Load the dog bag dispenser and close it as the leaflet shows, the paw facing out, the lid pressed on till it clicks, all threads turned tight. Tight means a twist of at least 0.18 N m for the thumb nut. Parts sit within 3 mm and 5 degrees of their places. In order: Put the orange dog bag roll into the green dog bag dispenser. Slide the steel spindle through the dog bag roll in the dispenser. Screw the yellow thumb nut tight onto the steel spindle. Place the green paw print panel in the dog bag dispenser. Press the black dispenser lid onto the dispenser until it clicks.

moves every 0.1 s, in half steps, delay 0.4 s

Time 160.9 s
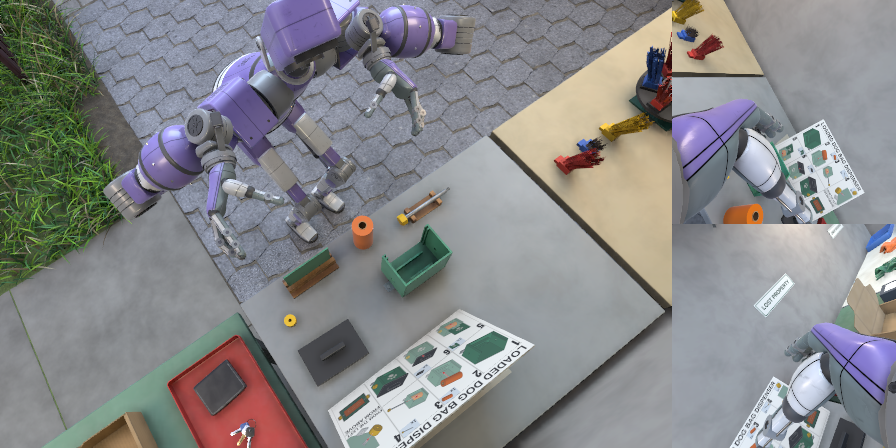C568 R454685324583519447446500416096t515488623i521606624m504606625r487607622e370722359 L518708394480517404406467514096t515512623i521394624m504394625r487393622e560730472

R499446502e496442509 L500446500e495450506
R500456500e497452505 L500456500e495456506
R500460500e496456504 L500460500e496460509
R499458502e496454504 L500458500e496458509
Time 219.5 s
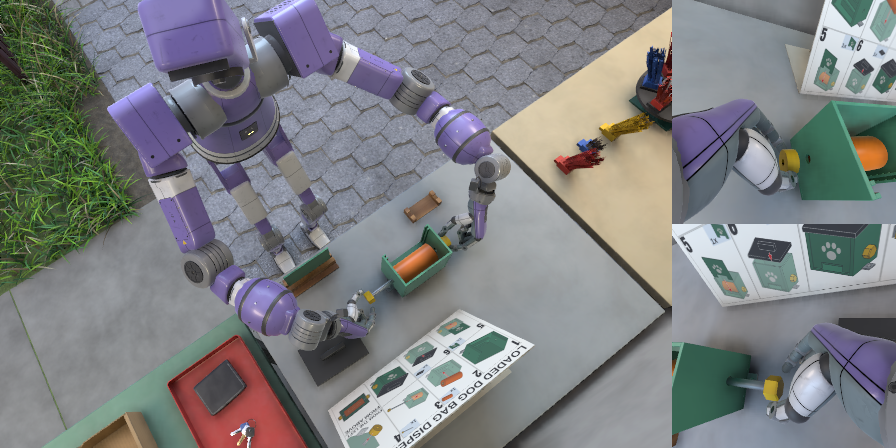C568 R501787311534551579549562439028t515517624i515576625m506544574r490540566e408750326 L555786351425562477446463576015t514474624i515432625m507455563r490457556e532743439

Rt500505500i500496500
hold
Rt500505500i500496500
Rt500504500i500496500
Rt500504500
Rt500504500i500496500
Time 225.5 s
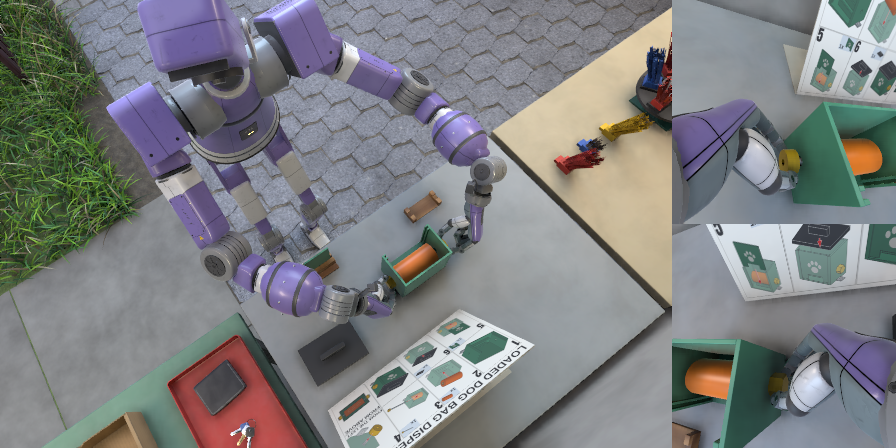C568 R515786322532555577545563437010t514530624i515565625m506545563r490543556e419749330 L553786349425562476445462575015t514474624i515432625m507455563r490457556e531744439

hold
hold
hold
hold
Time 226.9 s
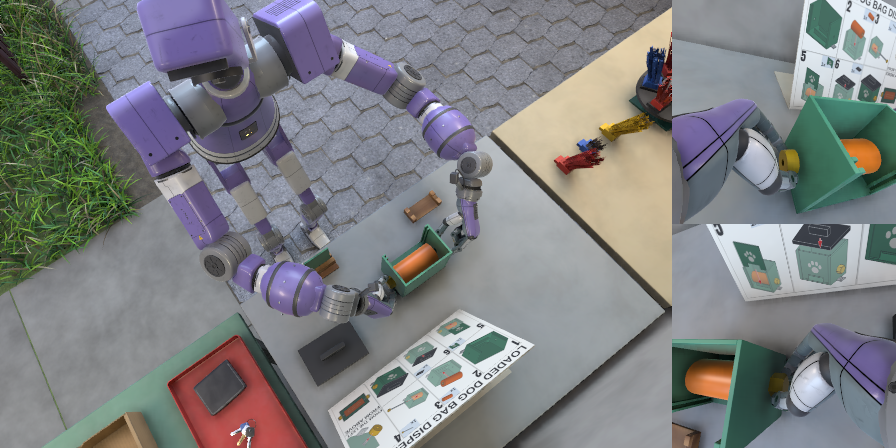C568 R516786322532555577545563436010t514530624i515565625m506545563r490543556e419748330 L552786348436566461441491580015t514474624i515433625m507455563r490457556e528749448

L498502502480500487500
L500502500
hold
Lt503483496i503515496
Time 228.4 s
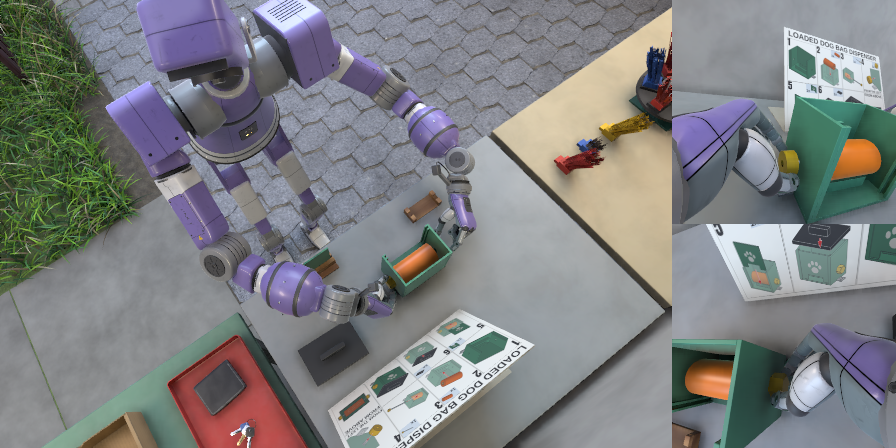C568 R516786322532555577545563436010t514530624i515565625m506545563r490543556e419748330 L551786348450564442443526578019t514477624i515430625m507455563r490457556e518758454

L509472488i501506499r500501502
L533480456i501507499
L530504460m500500502r500501501
L512530484t501500500i500499500m500500505r500501504
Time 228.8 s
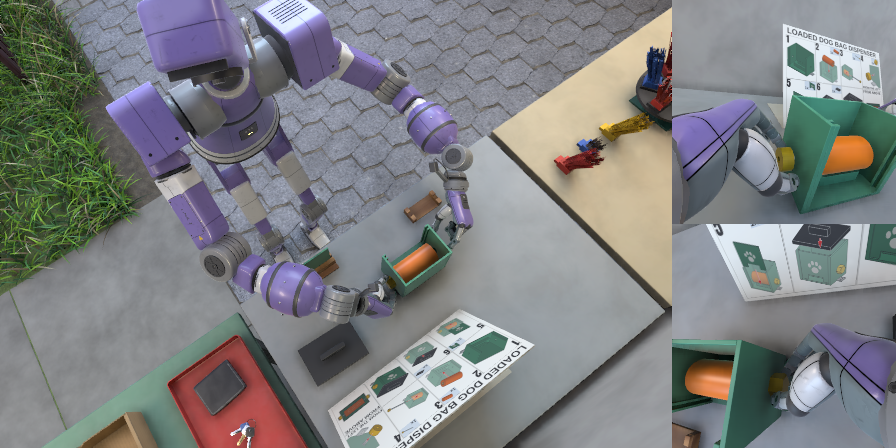C568 R516786322532555577545563437010t514530624i515565625m506545563r490543556e419748330 L549785351449565444443523579022t514477624i514424626m507456565r490457557e519756458

L506546493r500501504
L507550487500500500500t496494499m500500502
L490538510t495490499m500500501e487510511
L469522544t497488499
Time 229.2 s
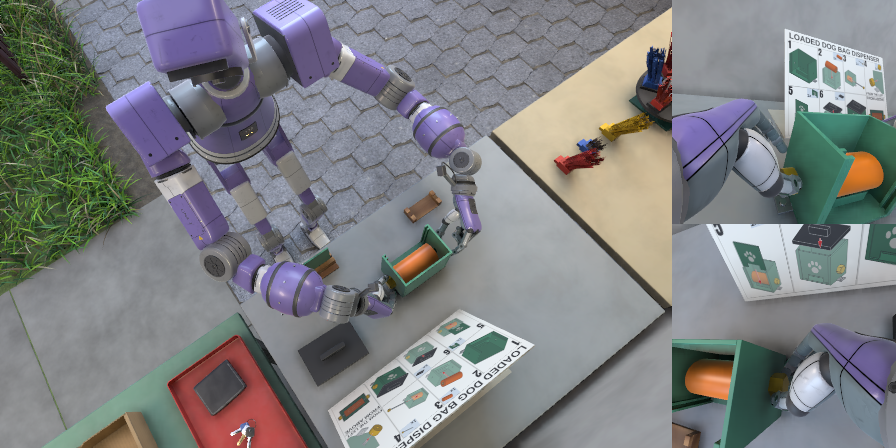C568 R516786322532555577545563437010t514530624i515565625m506545563r490543556e419748330 L553782346449565444443523579023t518481625i515431625m507457567r490458559e521755452

L474496543
L493470515t501500500m500500502r500500502
L496458507
L493456513t501503501i501508500
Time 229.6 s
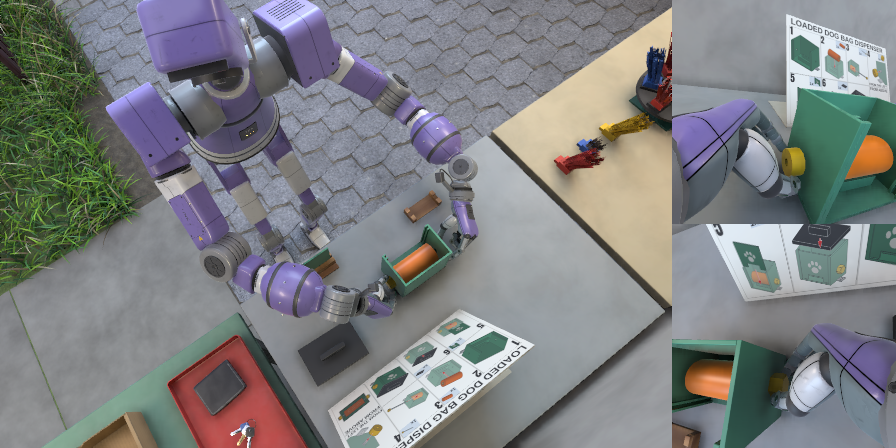C568 R516786322532555577545563437010t514530624i515565625m506545563r490543556e419748330 L552790347448565444443522579020t514478624i515429625m507457570r490459563e519758449

L511466488t501502500i502509499
L533478456i502510499
L530504458i500504500
L512532484i499499500m500500501r500501501
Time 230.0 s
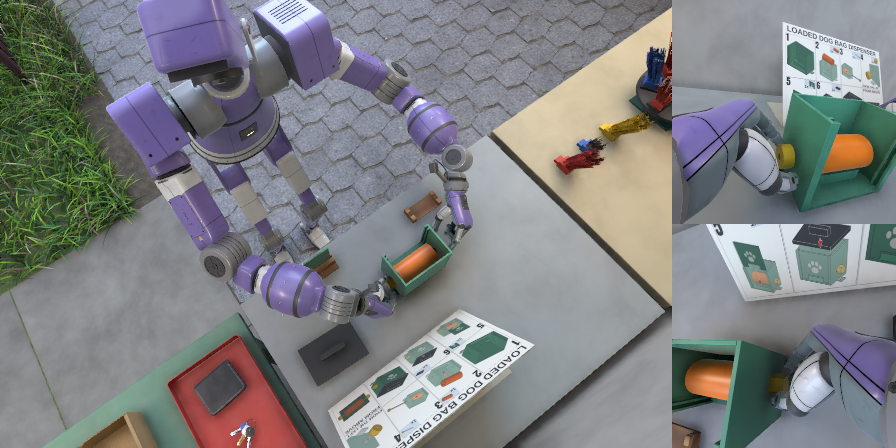C568 R516786322531555577545563437010t514530624i515565625m506545563r490543556e419748330 L549785351449565444443523579021t514476624i514422626m507457572r490459564e519756458

L508546494i499497500
L507548489t495494500
L489536512t494490499
L469522544t496488499
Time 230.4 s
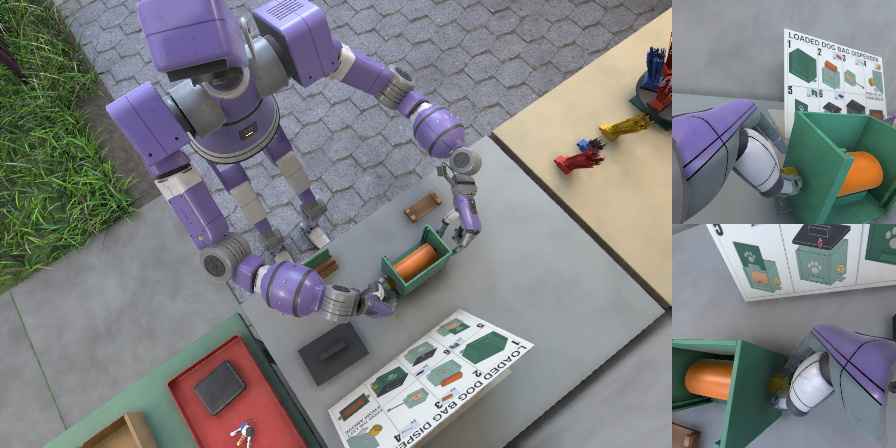C568 R516786322532555577545563437010t514530624i515565625m506545563r490543556e419748330 L553782346448565444443523579022t518482624i515432625m507457572r490459564e522755452

L474496541t499494499
L493470515t501500500m500500501
L496458507t502502501i501505500
L493458513t502503501i502507500e514478528
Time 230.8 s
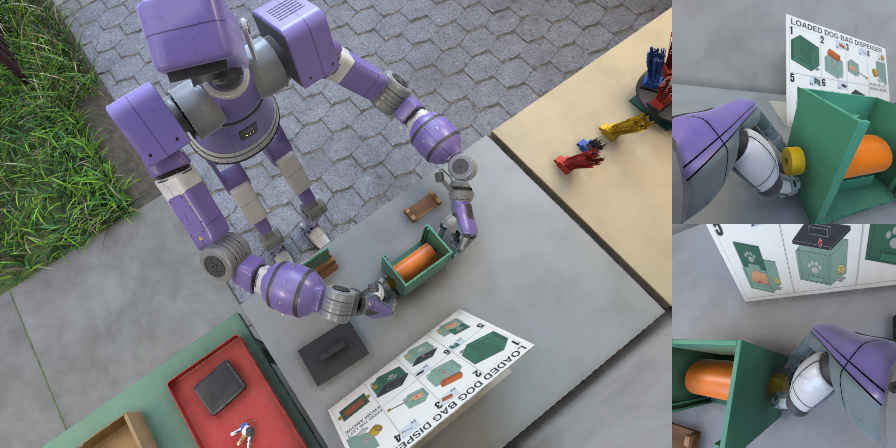C568 R516786322531555577545563437010t514530624i515565625m506545563r490543556e419748330 L552790347448565444443522579020t514478624i515429625m507457573r490460565e519758450

Rt508539481 L511466486i502509499e520482492
L533480454i501510499
L528506459i500502500
L511530486i500498500
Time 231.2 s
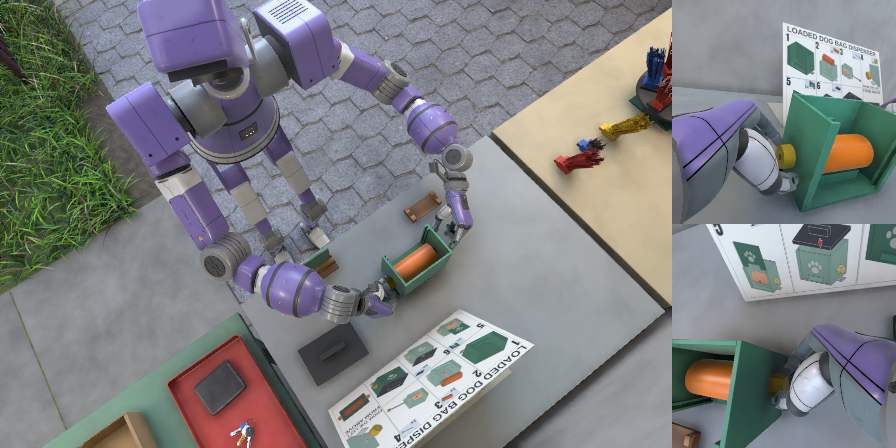C568 R516786322531555577545563437010t514530624i515565625m506545563r490543556e419748330 L549785351449565444443523579022t514476624i514422626m507457574r490460565e519757457

L505546495
L507548487t495494499
L490538510t494490498i499499500
L469522544t496488498
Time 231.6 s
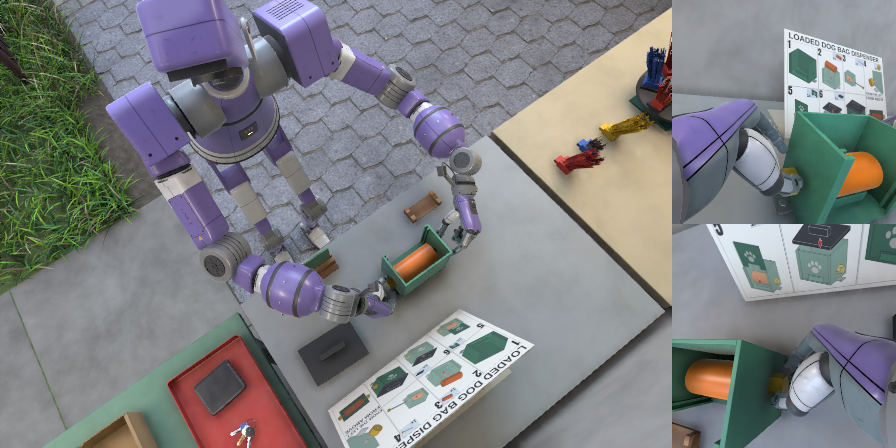C568 R516786322532555577545563437010t515530624i515566625m506545563r490543556e419748330 L553782346448565444443523579023t519482625i515431625m507457574r490460565e522754452

L474496543
L493470515t501500500r500500501
L496458507t502503501i501505500
L493458511i502507500
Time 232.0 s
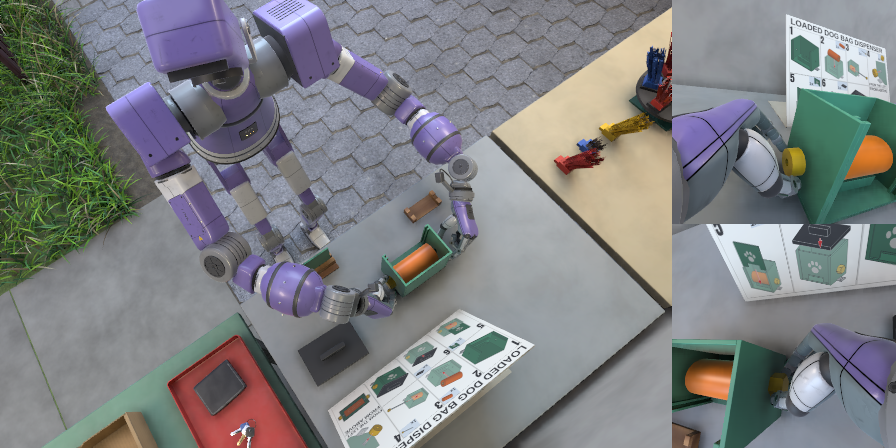C568 R516786322531555577545563437010t515530624i515565625m506545563r490543556e419748330 L552790347448565444443522579020t514478624i515429625m507457574r490460565e519757449

L511466486i502509499
L533480456i501509499
L529506462i500502499
L509532486i499499500
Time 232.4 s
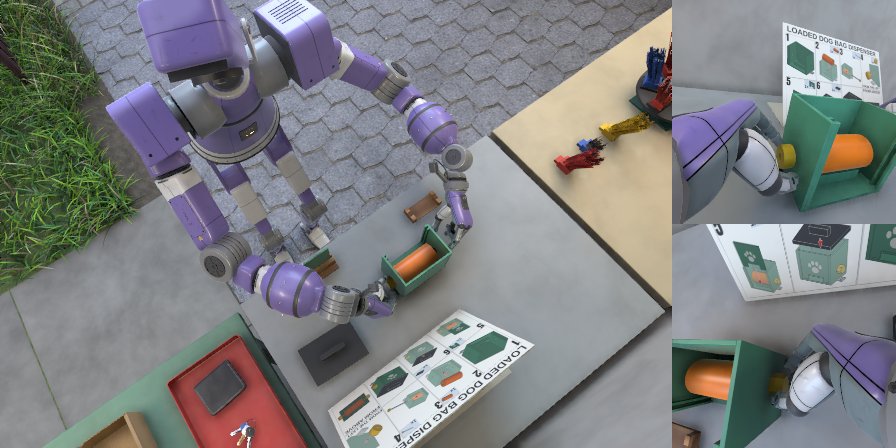C568 R516786322531555577545563437010t514530624i515565625m506545563r490543556e419748330 L549785351449565444443523579022t514476624i514422626m507457574r490460566e519756458

L506546493i500498500
L510546482t495494499
L513528480t495490499i500499500
Lt497488499
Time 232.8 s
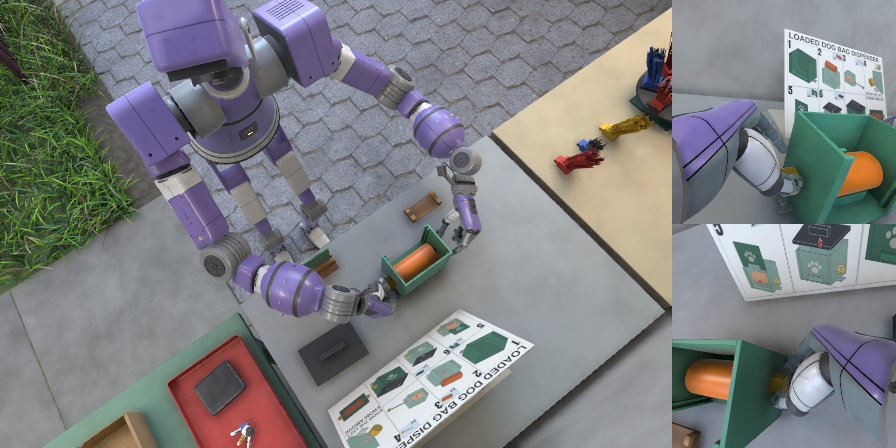C568 R516786322532555577545563437010t515530624i515566625m506545563r490543556e419748330 L553782346448565444443523579023t519481625i515431625m507457574r490460566e522755452

Lt500487499
Lt502488499
L502498500
L493496515t504490498
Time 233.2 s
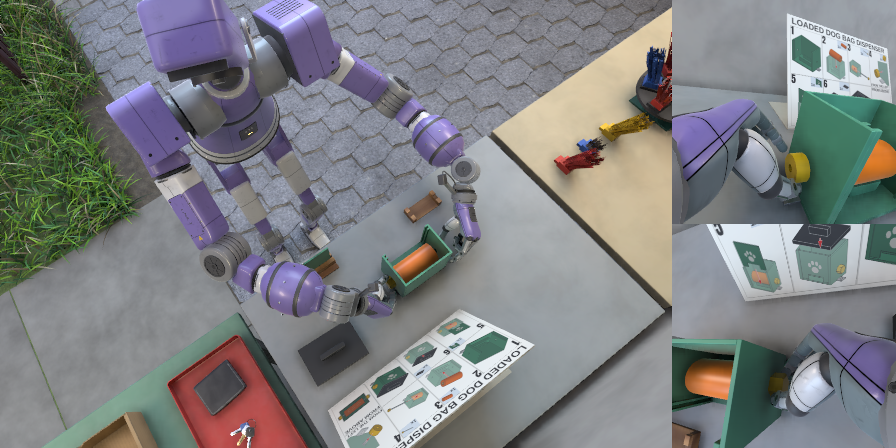C568 R516786322531555577545563437010t515530624i515566625m506545563r490543556e419748330 L554790344448565445443522579026t513484625i515430625m507457574r490460566e520757446

L481488529
L481466529t506493499e506484553
L488446518t505497500
L506454493t505498500
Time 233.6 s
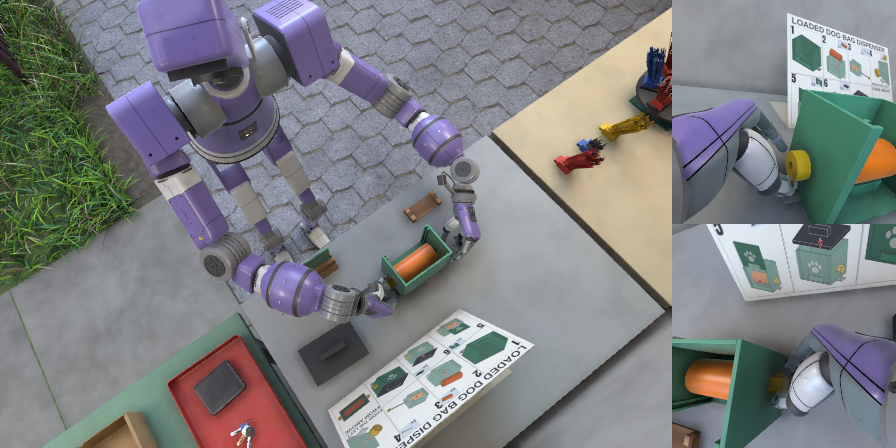C568 R516786322531555577545563437010t515530624i515566625m506545563r490543556e419748330 L554790344448565444443523579020t511478624i515429625m507457574r490460566e520757446

L519478478
L515512481t500504500
L505536495t498503500
L504550493t495500500
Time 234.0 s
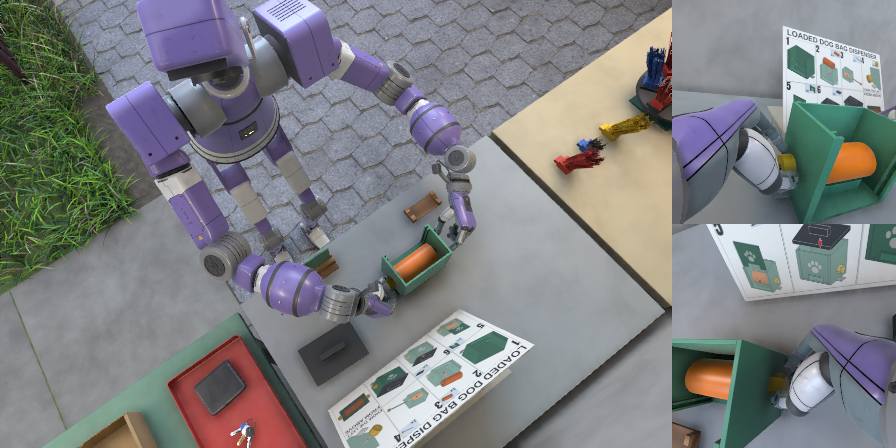C568 R516786322532555577545563437010t515530624i515566625m506545563r490543556e419748330 L551782348449565444443523579014t516472624i515429625m507457574r490460566e521755455

Rt507538482 L507552487t492498500
L489542512t490492499
L470524542t494489499
L472498543t498493499
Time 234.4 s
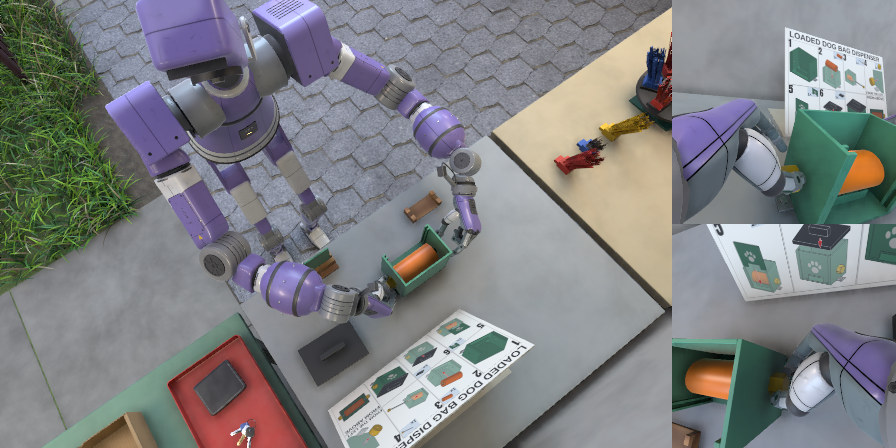C568 R515786322532555577545562436010t515530624i515566625m506545563r490543556e419748330 L553784346448565444443523579023t523481624i515429625m507457574r490460566e522755451

L491470514t502499500
L496458507
L493456511i502508500
L511468486t501501500i501509499
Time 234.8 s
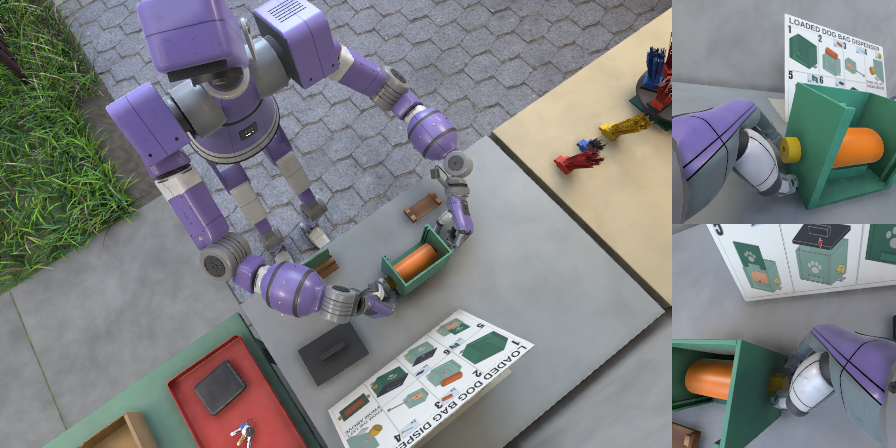C568 R516786322532555577545563437010t515530624i515566625m506545563r490543556e419748330 L550791350449565444443523579020t512477624i515427625m507457574r490460566e518758453

L533480456i501509499
L530506460i500502500
L511532486i500498500
L506546493
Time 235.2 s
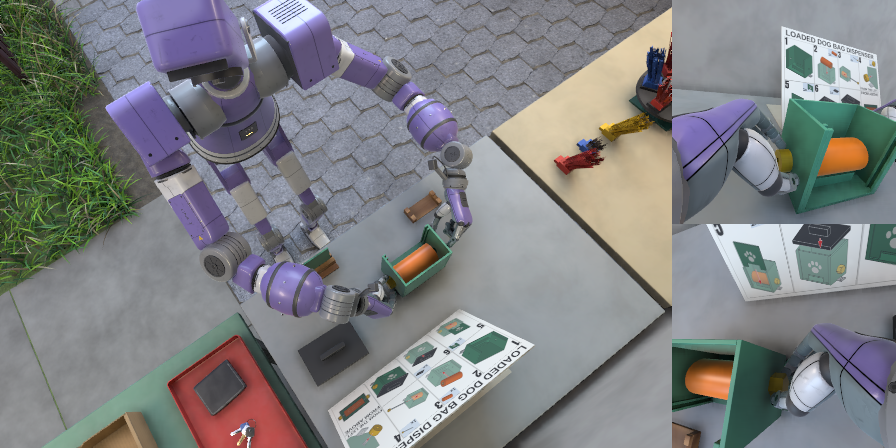C568 R516786322532555577545563437010t515530624i515566625m506545563r490543556e419748330 L549783352449565444443523579020t514477624i515427626m507457574r490460566e519755459

L507548487t495494500
L491536512t495490499
L469522544t497488499e483506558
L472498543t499493499
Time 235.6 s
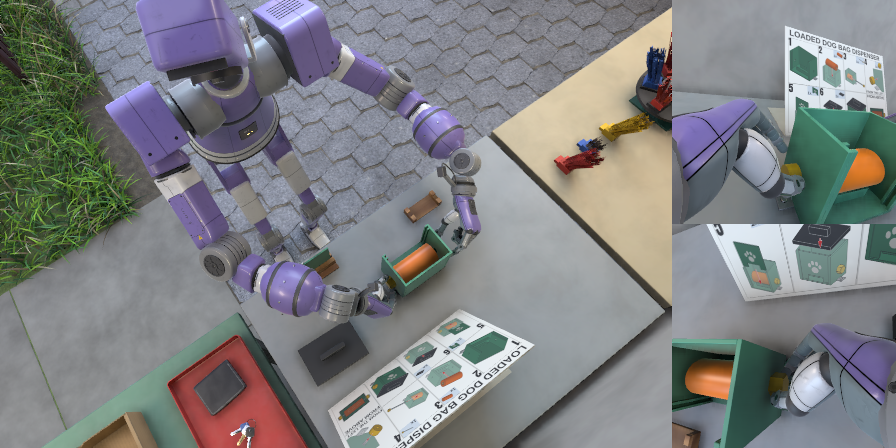C568 R515786322532555577545563436010t515530624i515566625m506545563r490543556e419748330 L553784346448565444443522579025t519483625i515430625m507457574r490460566e521755451

L490470516t501500500
L496458507t502503501
L493456511i501508500
L511468486i501509499
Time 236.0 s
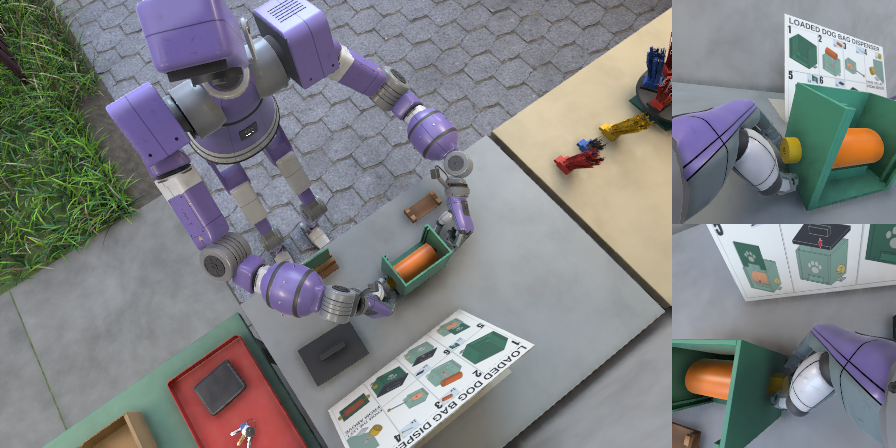C568 R516786322532555577545563437010t515530624i515566625m506545563r490543556e419748330 L550791350449565444443523579019t513475624i515427625m507457574r490460566e518758453

L535480457i501509499
L530506460i500503500
L512530484i500499500
L506546493i500498500
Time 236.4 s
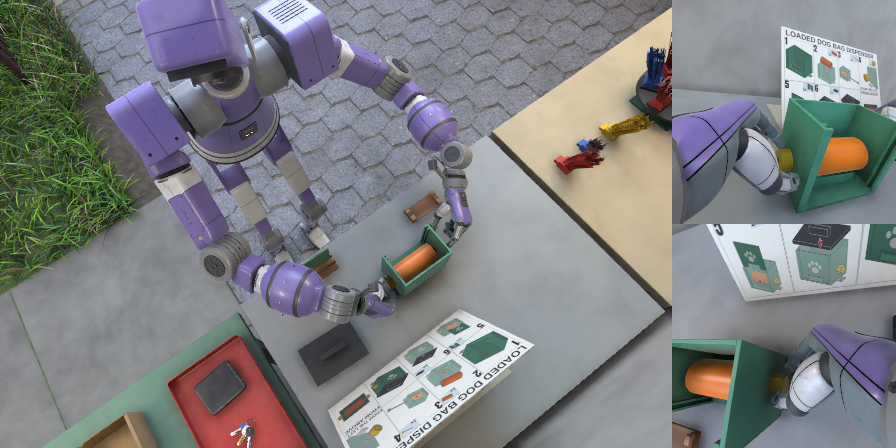C568 R516786322532555577545563437010t515530624i515566625m506545563r490543556e419748330 L548783352449565444443523579021t515477625i515426626m507457574r490460566e520755459

L507548487t495494499i500498500
L489536512t495490498
L469522544t497488498
L474496543t499493499
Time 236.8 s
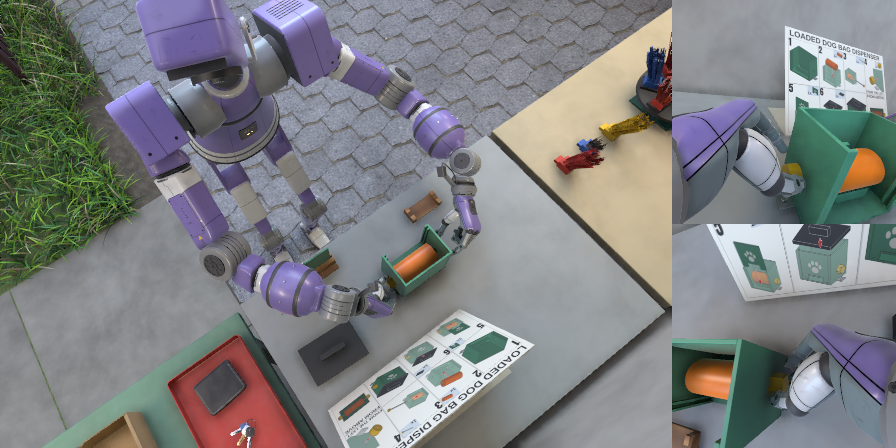C568 R515786322532555577545563436010t515530624i515566625m506545563r490543556e419748330 L553784346448565444443522579025t519484625i515431625m507457574r490460566e522755451

L491470514t501500500
L496458507t501502501
L493456511i501508499
L511466486i501509499e521484490
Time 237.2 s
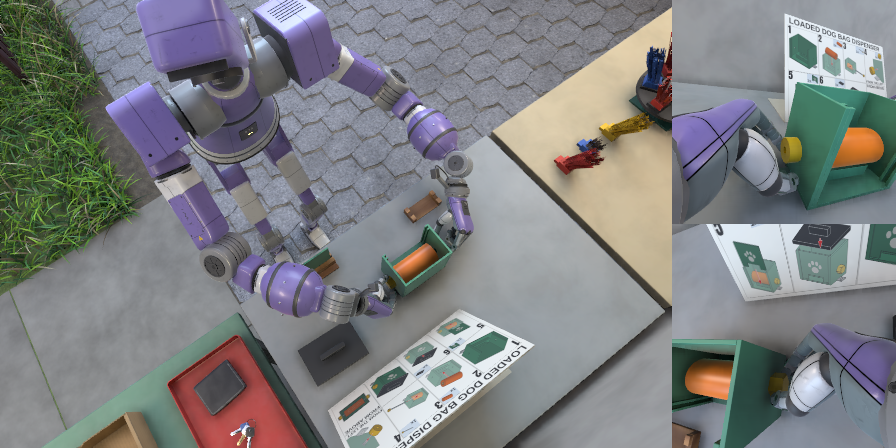C568 R516786322532555577545563437010t515530624i515566625m506545563r490543556e419748330 L550791350449565444443523579019t514475624i515427626m507457574r490460566e518758453

L533480456t501501500i501509499
L530506460i500502500
L511532486i500499500
L506546493i500498500
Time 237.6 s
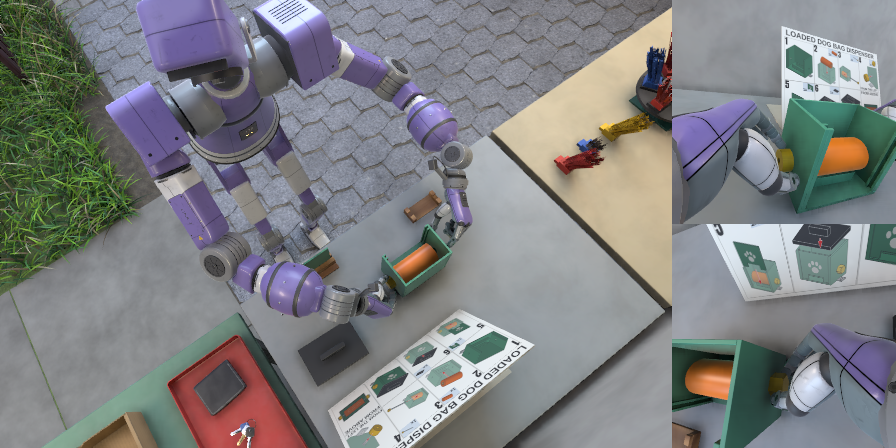C568 R516786322532555577545563437010t515530624i515566625m506545563r490543556e419748330 L548783352449565444443523579020t514477624i515426625m507457574r490460566e519755459

L510548482t495494499
L511528480t494490499
Lt496488499
L504500499t499488499
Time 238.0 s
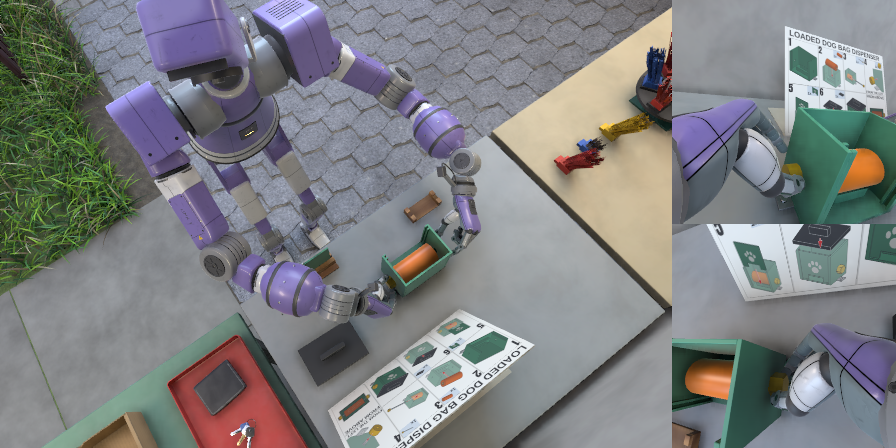C568 R515786322532555577545563436010t515530624i515566625m506545563r490543556e419748330 L553784346448565444443522579025t520483625i515430625m507457574r490460566e522755452

Lt502489499
L502496500t503493499i500497500
L493488515t504494499
L484478527503500503500t505495499
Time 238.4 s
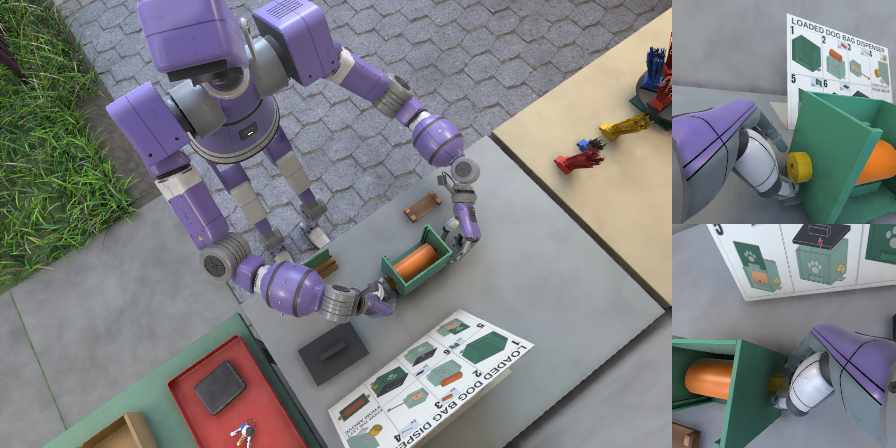C568 R516786322531555577545563437010t515530624i515566625m506545563r490543556e419748330 L554789343448565444443523579023t511481625i515430625m507457574r490460566e520757447

L484478523523500518500t507496499
L492484508544500533500t508497499
L502494498555500539500t506498500
L507500495559500540500t504499500
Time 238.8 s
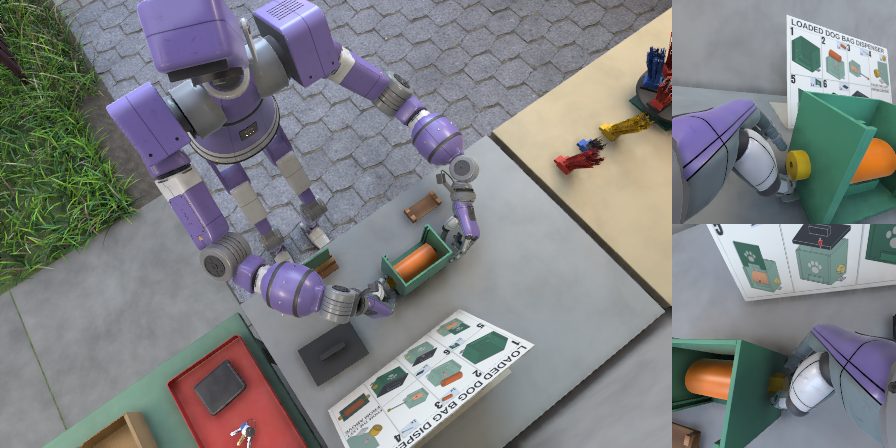C568 R516786322531555577545563437010t515530624i515565625m506545563r490543556e419748330 L553789345449565444443522579020t510477624i515427625m507457574r490460566e520757448

L507506495559500540500t501501500
L508504494559500540500t499502500
L508506494555500537500t498503501
L505504495550502534500t498503501
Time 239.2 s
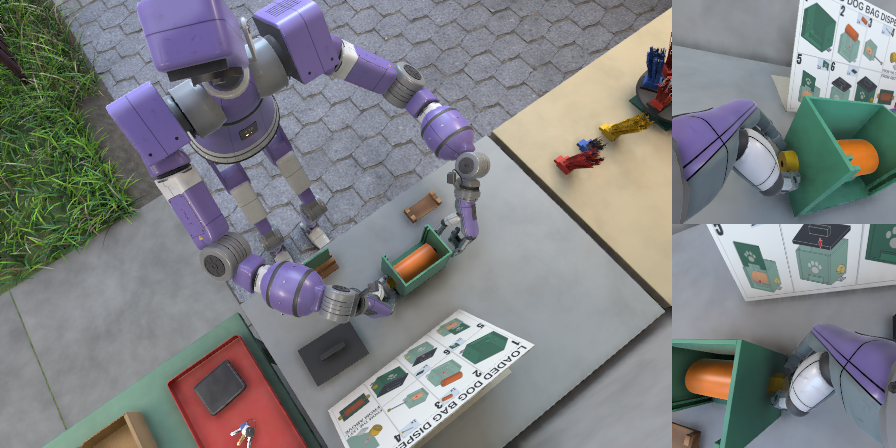C568 R516786322531555577545563437010t515530624i515565625m506545563r490543556e419748330 L551786348434566464442486580019t517475624i515427625m507457574r490460566e527749448

L503502497537502525500t498502500
L500500498
Lt499501500
L502502502500500500500
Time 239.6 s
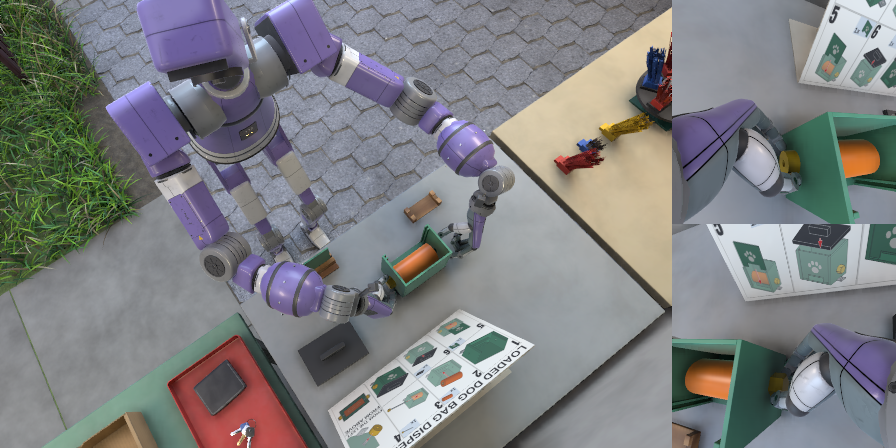C568 R516786322531555577545563437010t515530624i515565625m506545563r490543556e419748330 L552787347416554488453441565021t517478624i515427625m507457574r490460566e532740429

hold
hold
hold
hold
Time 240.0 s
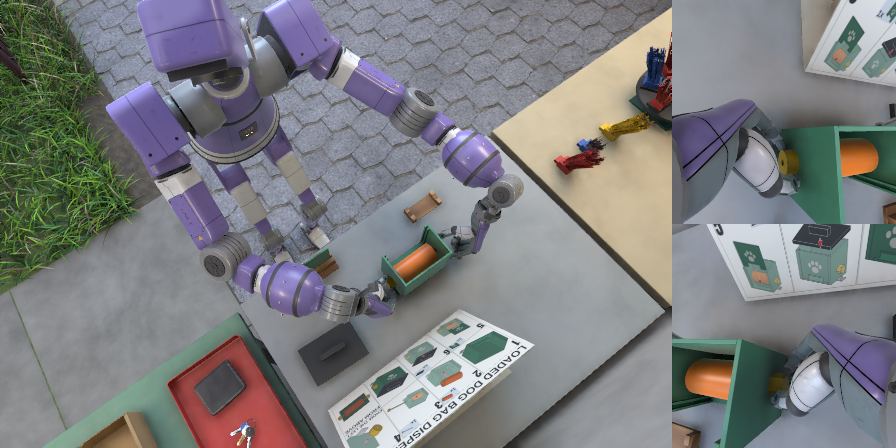C568 R516786322532555577545563437010t515530624i515566625m506545563r490543556e419748330 L552786347412547495459429558023t515480624i515427625m507457574r490460566e532734416

L502502502
L503502503
hold
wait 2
Lt500495500i500504500
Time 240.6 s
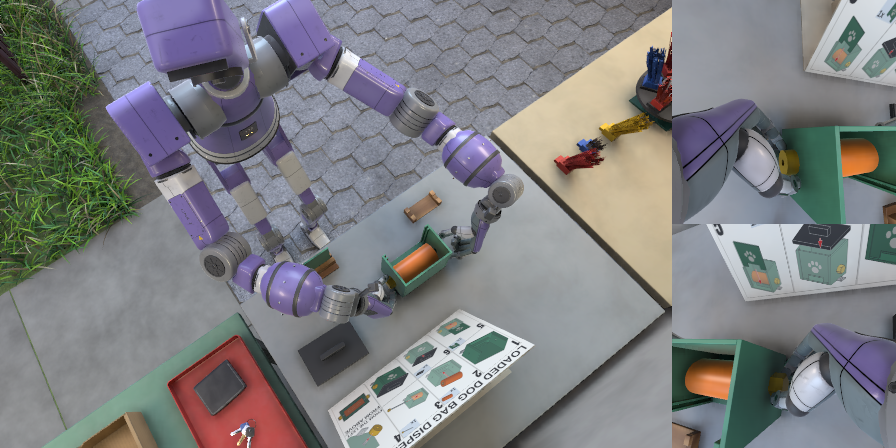C568 R516786322531555577545563437010t515530624i515565625m506545563r490543556e419748330 L552786347412547495459429558023t515480624i515427625m507457574r490460566e532734416

hold
Lt500495500
Lt500496500i500503500
Lt500496500i500504500
Lt499500500i500499500
Lt501486496i502513497m500500499r500500498
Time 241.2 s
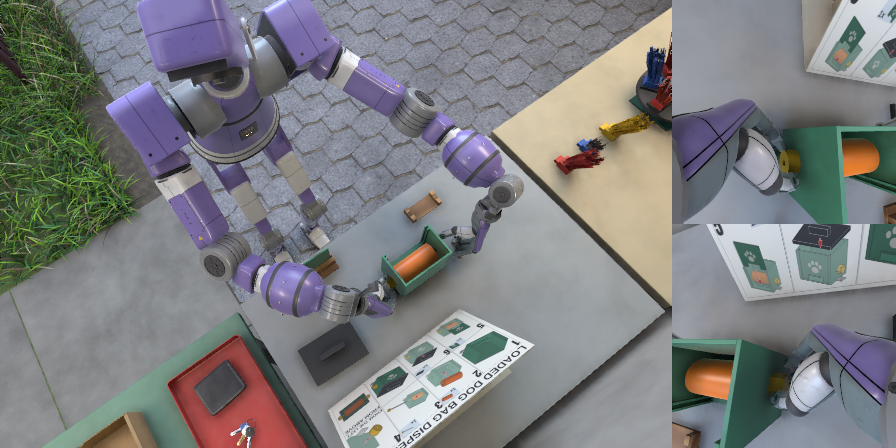C568 R516786322531555577545563437010t515530624i515565625m506545563r490543556e419748330 L552786347412547495459429558017t515475624i515430625m507457574r490460566e532734416

Lt503471489i504527490m500500497r500500497
Lt505461482i506537483
Lt504463483m500500497r500500497
L502502500493500494500t504463483i506537483m500500497r500500497
L500500502482500488500m500500497
L499500504475500482500t504462483i506536483m500500497r500500497
L497500505472500479500
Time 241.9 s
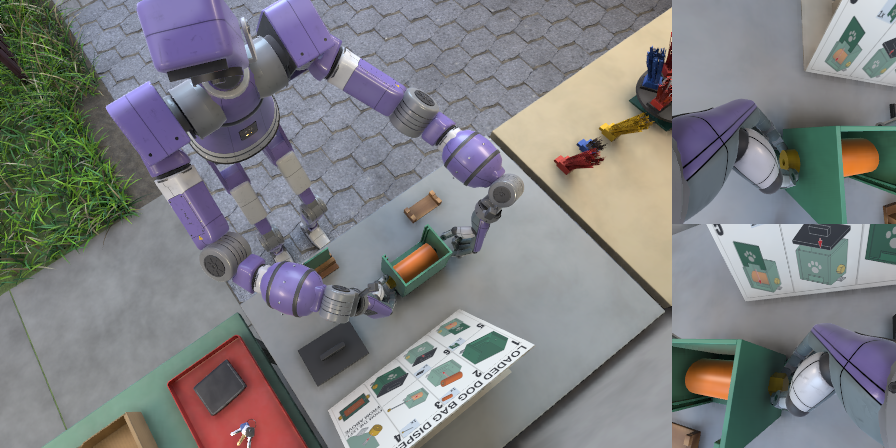C568 R516786322532555577545563437010t515530624i515566625m506545563r490543556e419748330 L552786347412547495459429558012t516472624i515433625m507457571r490460563e532734416

L497500503470500479500m500500497r500499497e500526572
L497502503470500481500
L497502503470500481500m500500497r500499498
L497502503470500481500
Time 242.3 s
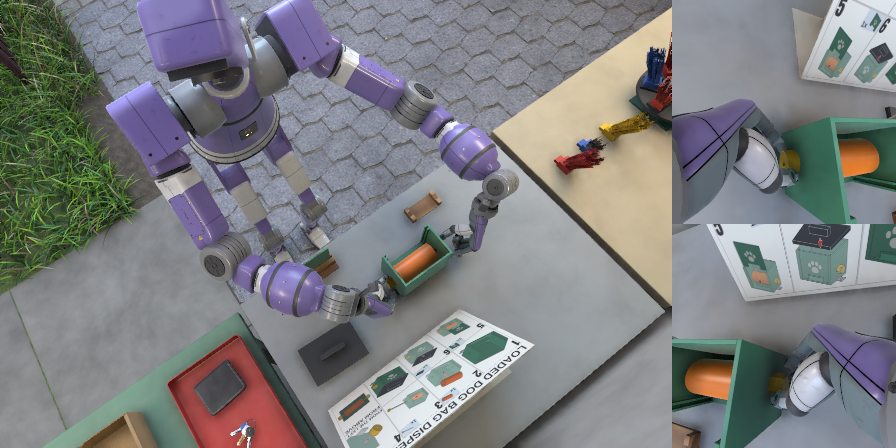C568 R516786322532555577545563437010t515530624i515566625m506545563r490543556e419748330 L552786347417554489453441566012t516472624i516434625m507457568r490460560e533738424

L497502503470500479500
L497502503470500479500t504462482i505535483m500499499r500499499
L497502503470500479500
L497502503470500481500
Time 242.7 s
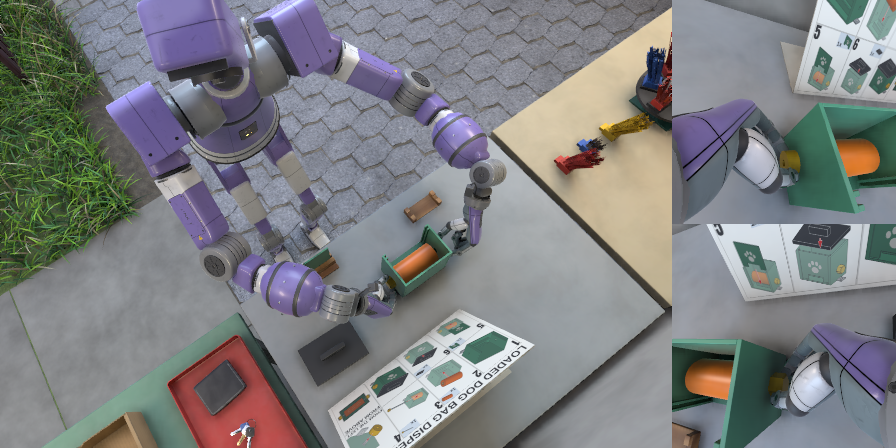C568 R516786322532555577545563437010t515530624i515566625m506545563r490543556e419748330 L552786348426562476445464576012t516472624i516434625m507457564r490459557e532743437

L497504503470500481500
L497504503470500479500
L498504502470500479500
L498504502470500479500
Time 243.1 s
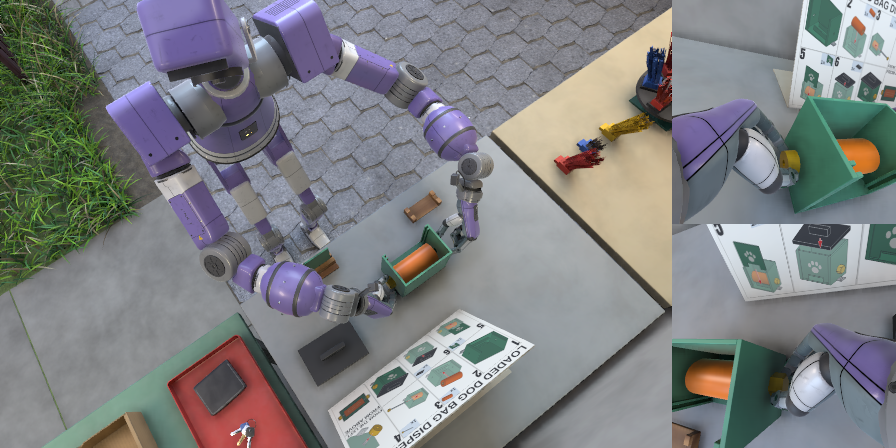C568 R516786322532555577545563437010t515530624i515566625m506545563r490543556e419748330 L551786348435567463442489581012t516472624i516434625m507456563r490458556e529747447

L498504502471500481500
L498504502470500479500
L500504502470500479500
L500504502470500479500
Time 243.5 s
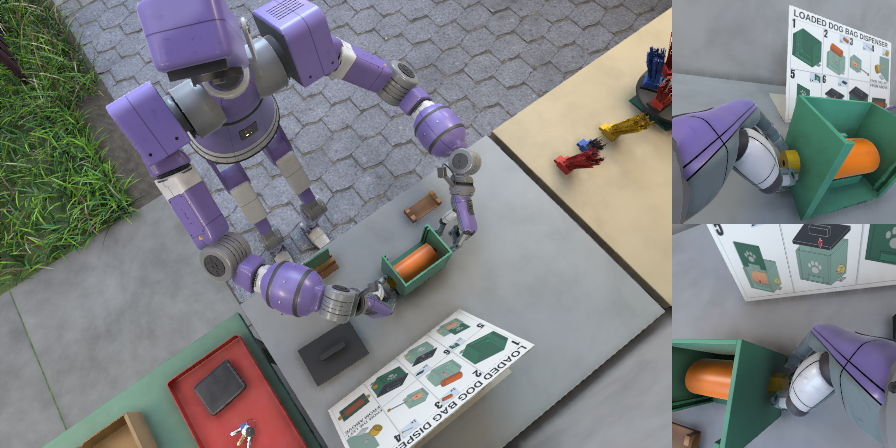C568 R516786322532555577545563436010t515530624i515566625m506545563r490543556e419748330 L551786348445566449442514580012t516472624i516434625m507456563r490458556e523753453

L500504502470500479500
L500504502470498479500
L500506502470498481500
L500506500470500479500
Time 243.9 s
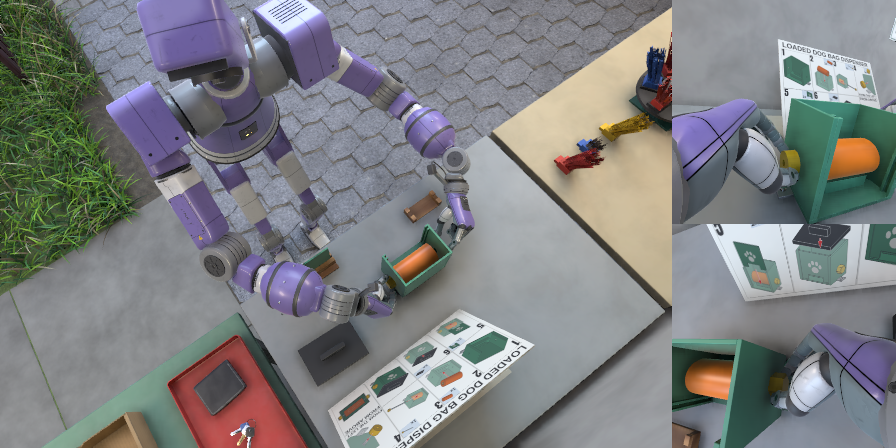C568 R516786322532555577545563436010t515530624i515566625m506545563r490543556e419748330 L551786349455562436446538575012t516472624i516434625m507456563r490458556e516760455

L500504500475500482500
hold
hold
hold
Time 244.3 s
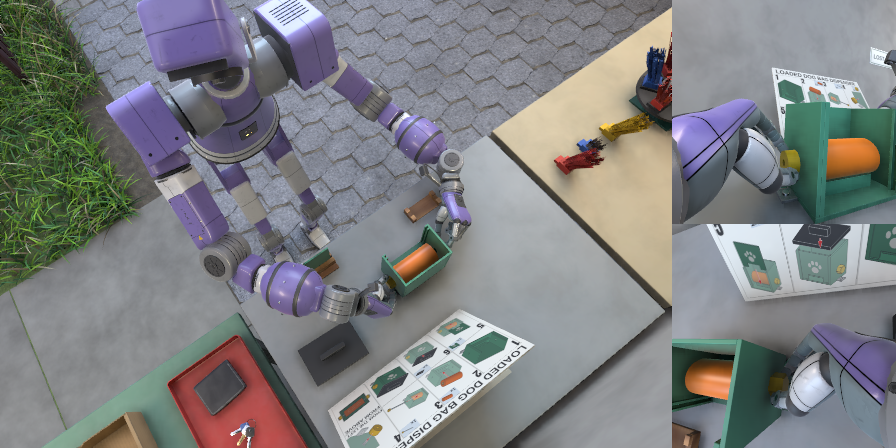C568 R516786322532555577545563436010t515530624i515566625m506545563r490543556e419748330 L551786349464553423453560564012t516472624i516433625m507456563r490458556e506767451

L502500500
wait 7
Lt502473490i503526490r500499500
Lt501492498i501508498r500499500
Lt500501500i501500500r500501500
L502502500i501499500r500501500
Lt500501500i500498500
Lt500501500i500498500
